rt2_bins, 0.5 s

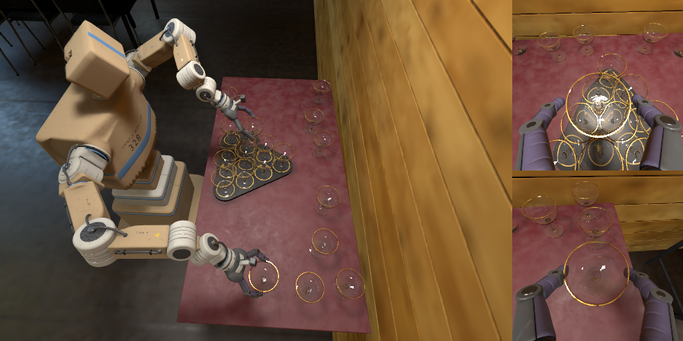R 628 -518 151, 66 -10 -74, -15 -99 0, 83, tips 0 -52 146, 0 48 147. L 560 51 220, 67 0 -74, 0 -100 0, 103, tips 0 61 146, 0 -59 147. Base. Camera 617 -687 1009, -3 55 -84, 100 5 0

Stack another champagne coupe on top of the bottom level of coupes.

0 104 209 164 127 128 141 118 128 128 128 128 128 128 99 143 146 130 135 122 35 128 128 128 128 128 128 128 128 128
